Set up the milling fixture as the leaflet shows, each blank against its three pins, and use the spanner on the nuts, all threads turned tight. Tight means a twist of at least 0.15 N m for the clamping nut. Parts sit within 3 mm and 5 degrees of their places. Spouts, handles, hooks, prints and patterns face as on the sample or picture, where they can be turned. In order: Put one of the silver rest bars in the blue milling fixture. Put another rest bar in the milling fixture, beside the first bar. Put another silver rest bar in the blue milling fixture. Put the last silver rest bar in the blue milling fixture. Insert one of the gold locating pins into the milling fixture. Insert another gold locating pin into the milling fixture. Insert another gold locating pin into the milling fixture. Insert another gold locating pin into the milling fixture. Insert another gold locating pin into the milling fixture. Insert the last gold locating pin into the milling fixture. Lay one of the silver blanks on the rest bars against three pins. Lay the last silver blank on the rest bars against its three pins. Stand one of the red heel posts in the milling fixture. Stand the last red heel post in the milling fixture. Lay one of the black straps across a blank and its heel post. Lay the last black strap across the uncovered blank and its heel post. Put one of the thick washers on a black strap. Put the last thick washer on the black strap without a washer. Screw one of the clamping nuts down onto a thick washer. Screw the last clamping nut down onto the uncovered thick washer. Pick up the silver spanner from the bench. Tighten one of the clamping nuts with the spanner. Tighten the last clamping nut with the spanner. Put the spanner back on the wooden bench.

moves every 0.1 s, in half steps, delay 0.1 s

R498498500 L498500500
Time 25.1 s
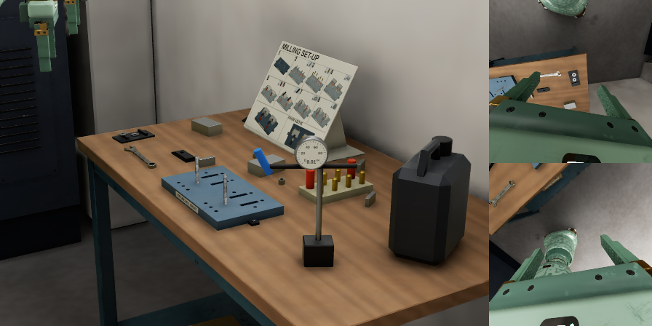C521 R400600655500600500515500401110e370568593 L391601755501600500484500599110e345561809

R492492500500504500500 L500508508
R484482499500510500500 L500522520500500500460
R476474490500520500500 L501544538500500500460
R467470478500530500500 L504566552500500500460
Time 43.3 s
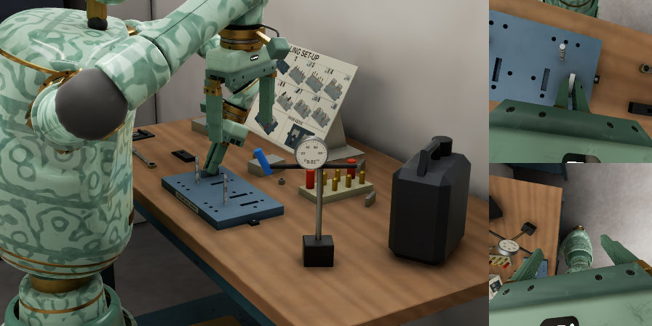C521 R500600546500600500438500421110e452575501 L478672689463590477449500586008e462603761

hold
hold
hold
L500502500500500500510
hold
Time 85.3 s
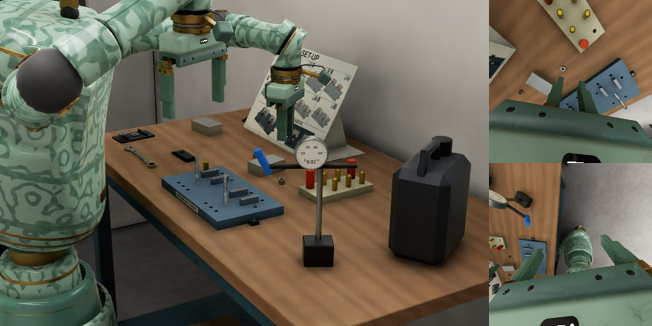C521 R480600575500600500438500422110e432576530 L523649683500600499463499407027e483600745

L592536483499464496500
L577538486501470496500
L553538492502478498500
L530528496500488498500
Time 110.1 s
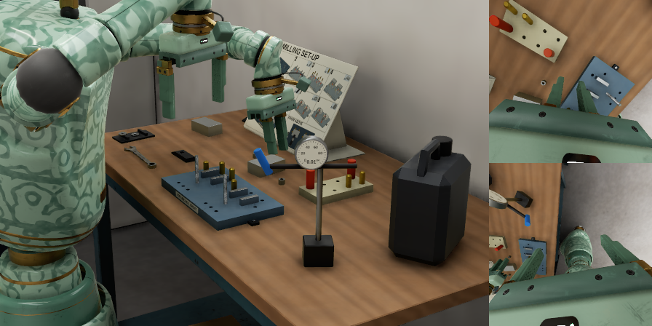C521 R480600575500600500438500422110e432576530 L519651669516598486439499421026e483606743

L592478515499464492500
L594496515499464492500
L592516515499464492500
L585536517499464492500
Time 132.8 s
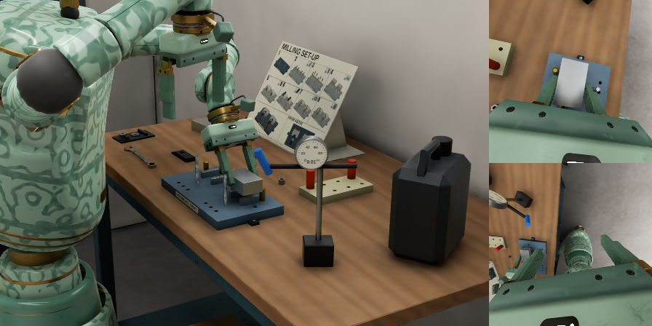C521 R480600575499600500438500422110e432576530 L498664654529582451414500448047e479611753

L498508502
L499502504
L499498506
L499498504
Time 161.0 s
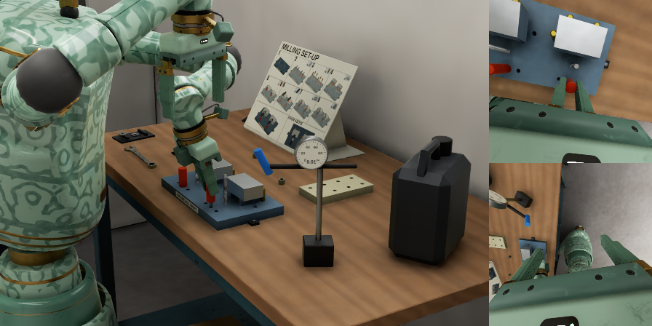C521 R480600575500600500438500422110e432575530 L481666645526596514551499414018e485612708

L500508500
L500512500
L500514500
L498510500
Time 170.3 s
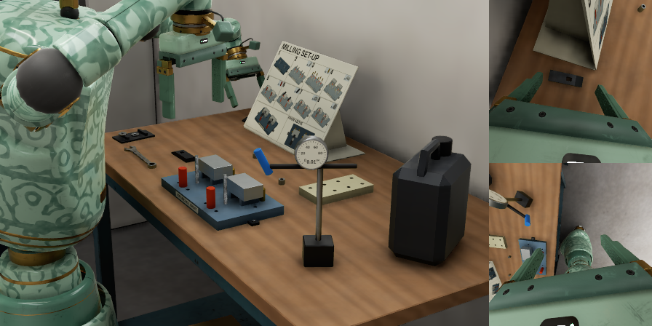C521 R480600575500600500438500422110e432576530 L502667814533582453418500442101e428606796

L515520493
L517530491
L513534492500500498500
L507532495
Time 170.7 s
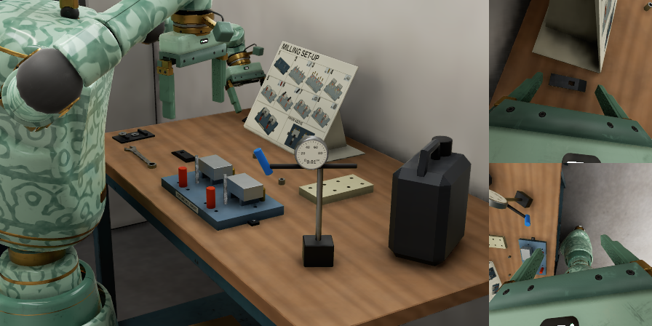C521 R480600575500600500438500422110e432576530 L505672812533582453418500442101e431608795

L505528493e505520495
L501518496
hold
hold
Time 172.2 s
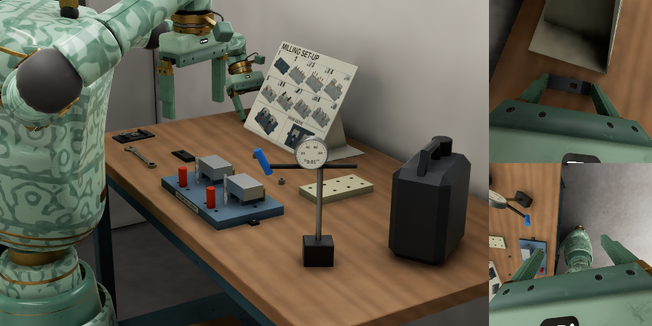C521 R480600575500600500438500422110e432576530 L506677812534582453419500442081e433612794

L479470496500504500500
L462470493500516500500
L447480488500528500500
L442488483500536500500
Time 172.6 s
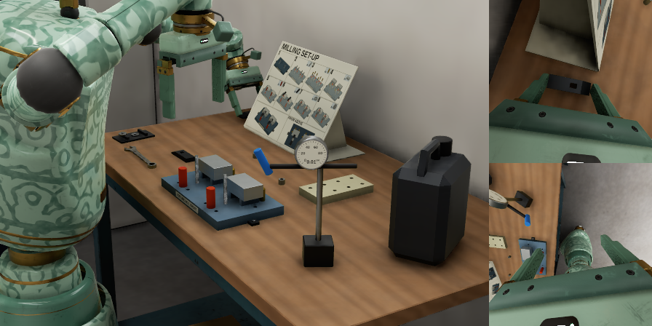C521 R480600575500600500438500422110e432576530 L502673811531582452416500446081e428609796

L444490482498540500500
L445492480498540500500
L445492478498540500500
L445492476500540500500
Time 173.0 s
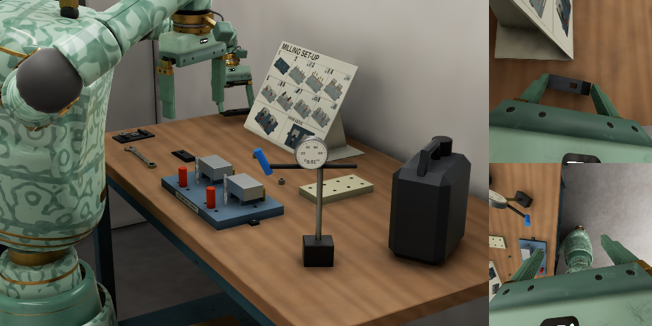C521 R480600575499600500438500422110e432576530 L490671807517582445404500470081e423607797

L448494475500540498500
L450494473498540500500
L452494470498540500500
L453496468500540500500
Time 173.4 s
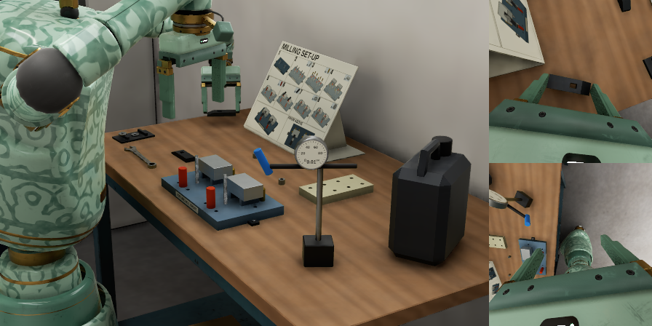C521 R480600575500600500438500422110e432576530 L479671802501582443400501499081e419605798

L453496468500538500500
L457496465498538500500
L460496463498540500500
L464496460498540500500
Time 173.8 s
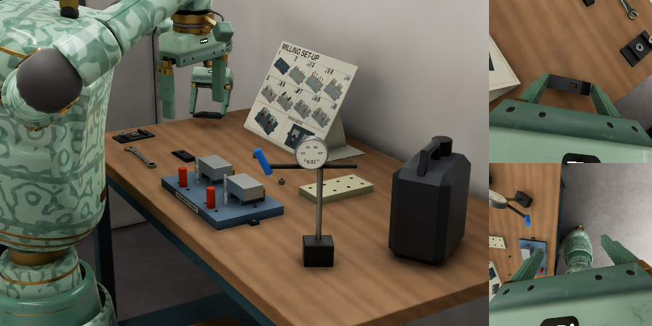C521 R480600575500600500438500422110e432576530 L470670795486582445404501526081e414602798

L466494460500540500500
L470494459500538500500
L473496456498538500500
L477496455498538500500
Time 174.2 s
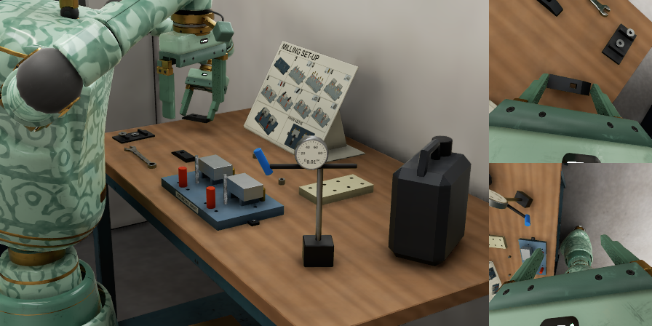C521 R480600575499600500438500422110e432575530 L463670787471583452415501553081e412601799

L481496455500540500500
L485494454500538500500
L487494454498538500500
L491494453498538500500
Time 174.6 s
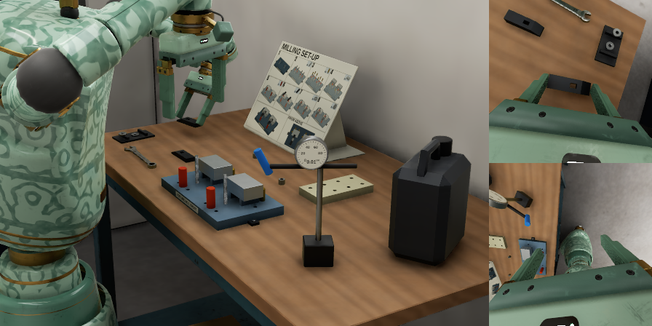C521 R480600575500600500438500422110e432576530 L459669777458583462434501575081e413601799

L493496454500538500500
L498494456500538500500
L500494457498536500500
L501496473498522500500
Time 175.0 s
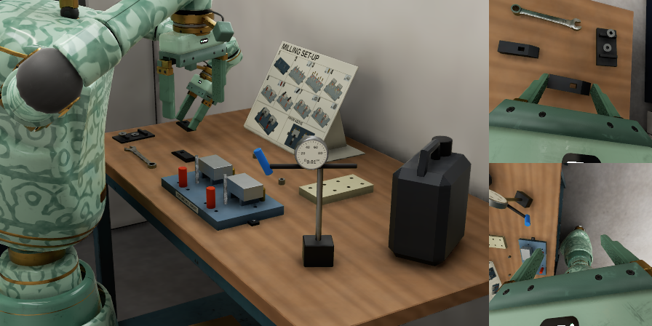C521 R480600575500600500438500422110e432576530 L457668768449583476457501590081e417604798

L500498490500508500500
hold
hold
L503494481500516500500
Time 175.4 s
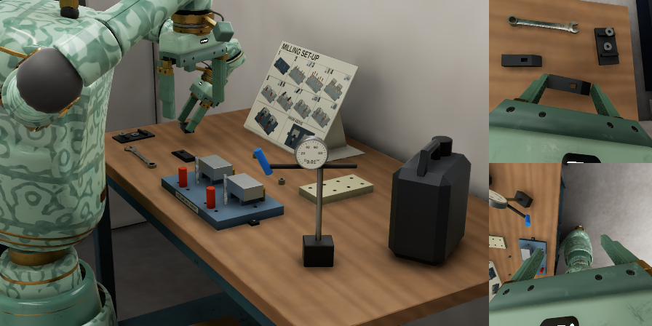C521 R480600575500600500438500422110e432576530 L457668764447583481467501594081e420605798

L505492464500532500500
L510492455500540500500
L512492455498538500500
L514490457498538500500
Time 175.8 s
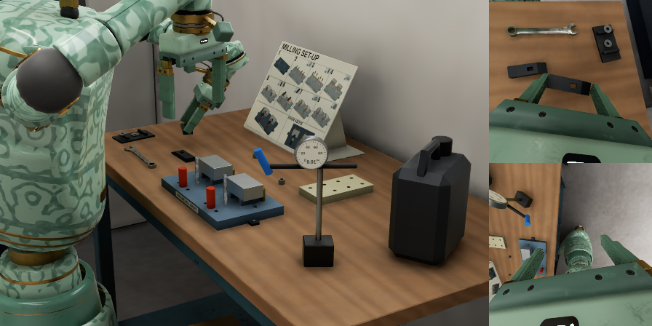C521 R480600575500600500438500422110e432576530 L459667758445583491485500599081e426608796

L515490459500538500500
L517490458500538500500
L521488459500538500500e562498474
L523486461500538500500e566484471
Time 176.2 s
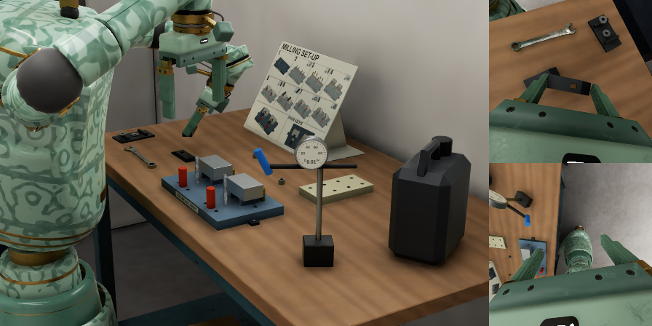C521 R480600575500600500438500422110e432576530 L462665749444583507513501599081e437612792

L523484461500538500500e565476467
L524484463500538500500e561476466
L526482465500538500500e560470462
L528482466500538500500e559466458
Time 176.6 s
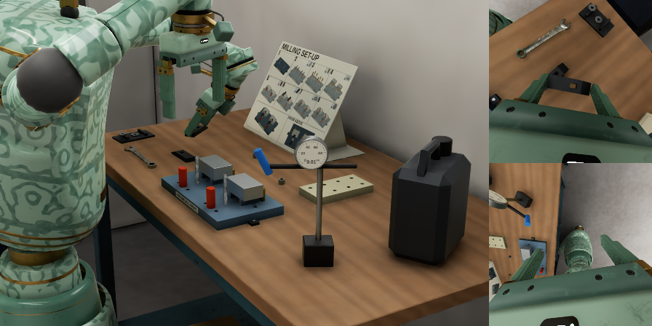C521 R480600575500600500438500422110e432575530 L467663741449583522540500592081e451608786

L532480465500538500500e555462457
L533480467500538500500e551460456
L535478469500538500500e546458455
L535476471500538498500e540456454
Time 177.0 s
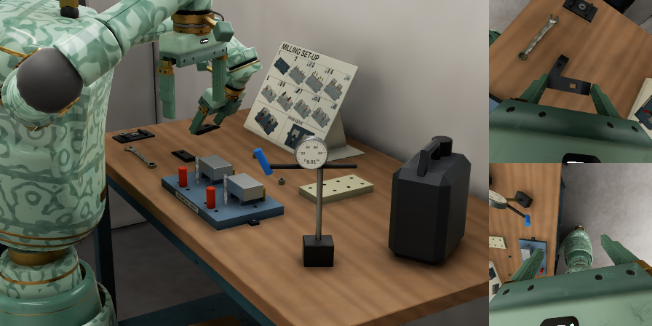C521 R480600575500600500438500422110e432575530 L473659734457583536564500577081e463600776

L538474473500540498500e534454455
L536472475500540500500e528454456
L538472476500538500500e523454459
L539470478500538500500e517454462
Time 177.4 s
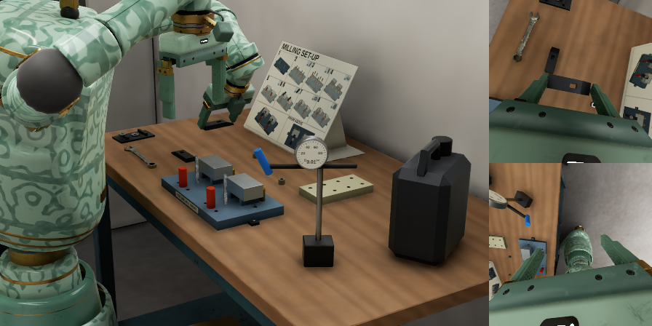C521 R480600575499600500438500422110e432576530 L481654728469583547584499555081e470591767

L539470480500538500500e514458465
L539466482500538500500e509460470
L540464484500538498500e505464473
L541464488500538498500e501470482
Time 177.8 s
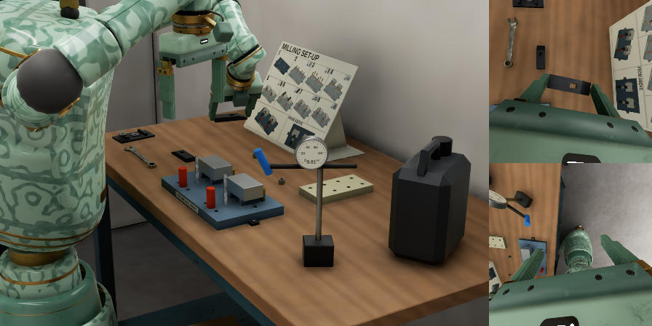C521 R480600575499600500438500422110e432576530 L490648724483583554595500530081e474582759

L539464491500538500500e499476486
L535466493500530500500e497480494
L528472497500520500500e497486496
L516482499500512500500
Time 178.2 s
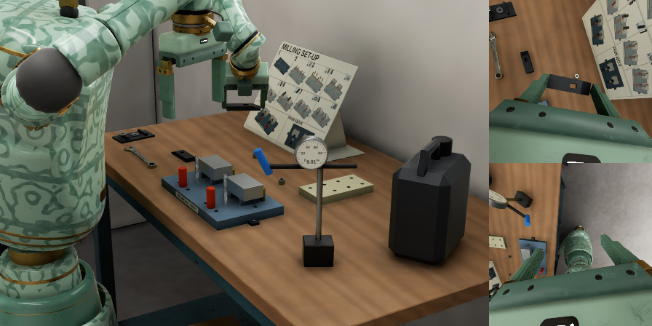C521 R480600575500600500438500422110e432575530 L498641722498583556600499504081e473577756

hold
hold
hold
hold
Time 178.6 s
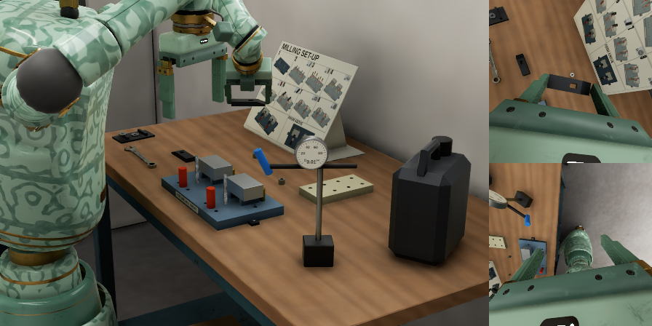C521 R480600575500600500438500422110e432576530 L500639721501583556600499499081e473576756

B500495507
B500485520
B500474536
B501465548
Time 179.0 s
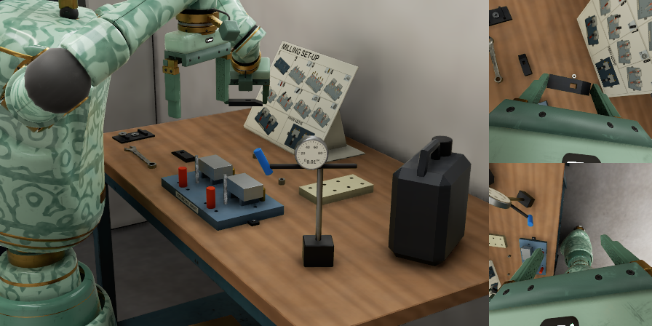C521 R483600575500600500441500420110e435576529 L497639722499583556600499503081e471576756

B502458559
B503452568
B503448574
B503446575
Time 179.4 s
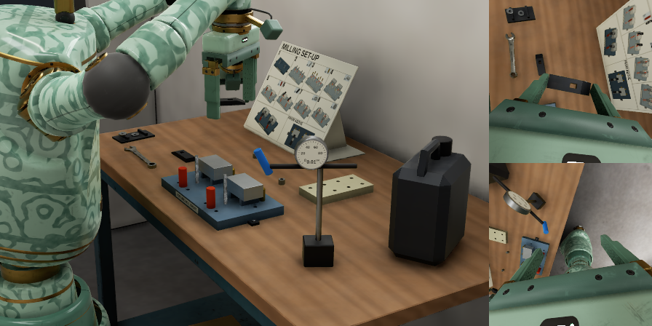C521 R497600576499600500456500410110e457576523 L486639724489583555598499521081e455576752

B503446574
B503449571
B502455564
B501462554
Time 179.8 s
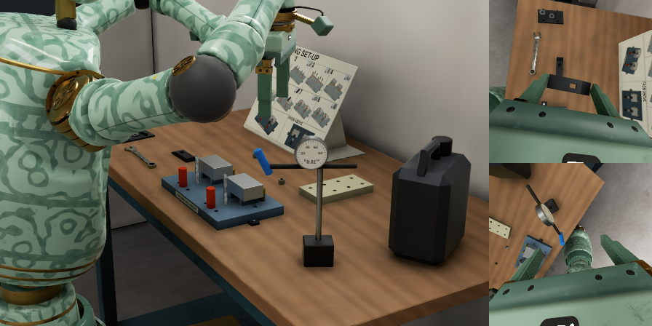C521 R515600580499600500476500403110e487576520 L472639722478583551591499541081e435576743

B501470542
B501480528
B500490513
hold
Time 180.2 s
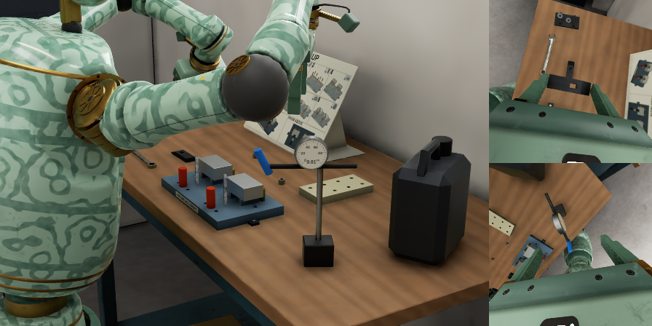C521 R523600584499600500487500401110e504575521 L465639720472583549586499551081e424576737

hold
hold
hold
hold
